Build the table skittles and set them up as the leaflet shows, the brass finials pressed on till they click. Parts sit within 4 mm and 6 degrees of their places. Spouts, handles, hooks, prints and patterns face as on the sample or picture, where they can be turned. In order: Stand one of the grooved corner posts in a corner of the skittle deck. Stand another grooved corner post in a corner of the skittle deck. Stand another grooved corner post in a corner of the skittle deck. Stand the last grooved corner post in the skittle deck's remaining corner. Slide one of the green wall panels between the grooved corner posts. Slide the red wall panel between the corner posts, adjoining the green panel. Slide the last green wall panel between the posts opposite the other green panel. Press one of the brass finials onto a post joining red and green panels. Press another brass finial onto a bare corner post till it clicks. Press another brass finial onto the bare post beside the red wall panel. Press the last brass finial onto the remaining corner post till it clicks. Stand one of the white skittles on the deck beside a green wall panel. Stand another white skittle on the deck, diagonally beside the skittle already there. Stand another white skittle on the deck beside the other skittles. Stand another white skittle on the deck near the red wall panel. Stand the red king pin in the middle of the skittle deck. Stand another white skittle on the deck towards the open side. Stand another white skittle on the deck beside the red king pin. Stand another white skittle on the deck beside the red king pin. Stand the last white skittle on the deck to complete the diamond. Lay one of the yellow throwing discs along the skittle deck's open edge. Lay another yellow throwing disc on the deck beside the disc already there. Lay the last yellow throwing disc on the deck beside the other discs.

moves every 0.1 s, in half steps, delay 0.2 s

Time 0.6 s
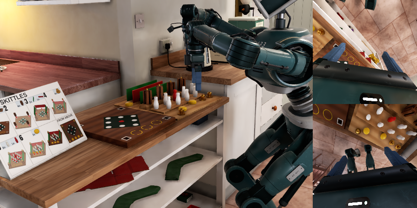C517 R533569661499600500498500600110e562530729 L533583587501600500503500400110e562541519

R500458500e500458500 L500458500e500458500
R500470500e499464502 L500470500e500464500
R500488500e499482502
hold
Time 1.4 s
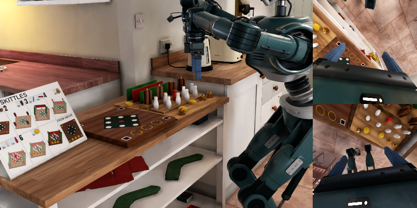C517 R533559661499600500498500600110e562518729 L533573587501600500503500400110e562529519

B501500495
B501501487
B502502478
B503503470
B505503462
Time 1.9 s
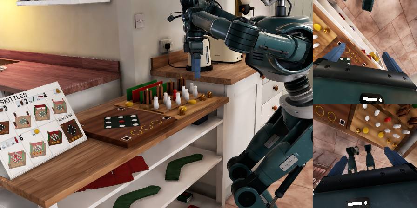C517 R533559663499600500500500600110e565518731 L532573590501600500500500400110e558529521

B506504454
B506505446
B506505440
B507505435
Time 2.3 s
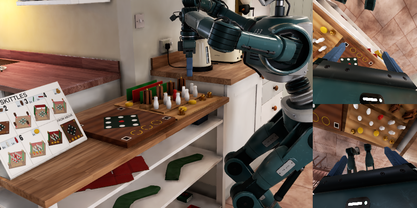C517 R537559674499600500513500599110e578518737 L526573601501600500487500401110e541529531

B508505430
B509506426
B509506423
B509506421
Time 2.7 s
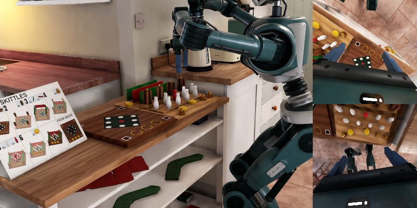C517 R545559690499600500533500594110e600518743 L520573621501600500467500406110e520529549

B509506420
B509507420
B509507421
B509506424
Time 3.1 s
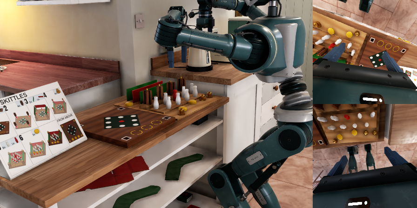C517 R560559706499600500555500584110e625518744 L518573645501600500445500416110e500529576

B508506427
B508505431
B507505435
B507505441
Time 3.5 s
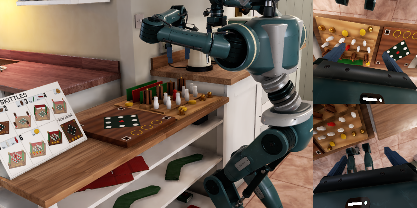C517 R576559718499600500573500569110e649518740 L522573668500600499427500431110e489529604

B506504448
B505504455
B504503463
B503502471
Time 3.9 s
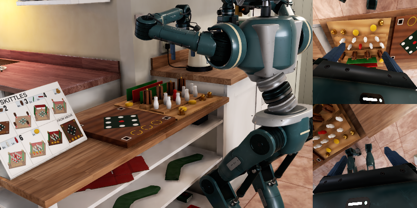C517 R590559724499600501584500555110e665518733 L528573684500600499416500445110e485529626

B502502480
B501501488
hold
hold
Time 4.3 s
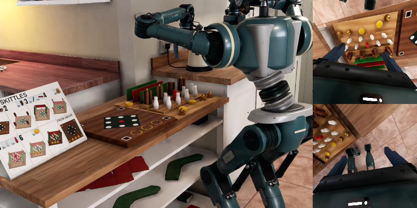C517 R597559726499600501588500548110e671518730 L532573691500600499412500452110e484529635

hold
hold
hold
L485500479500486500460
